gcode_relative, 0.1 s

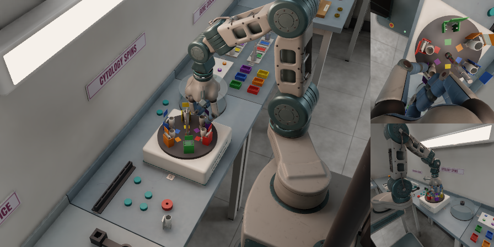R 424 -161 146, 0 0 -100, 94 -35 0, 34, tips 0 -27 158, -23 0 96, 0 27 158, 16 0 128. Base. Camera 25 736 1055, 33 -64 -69, -89 -45 -1

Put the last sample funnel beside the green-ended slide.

G91 G1 X-1.3 Y2.6 Z12.8 A0.0 B0.0 C-0.5 S33.9
